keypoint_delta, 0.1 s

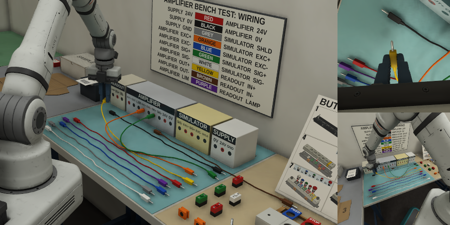R -211 611 1527, 0 100 0, 98 0 -20, 11. Base. Camera 700, 2 40 92, 100 -4 0

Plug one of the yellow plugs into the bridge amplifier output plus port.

R514502509512501501489501499 B500500500
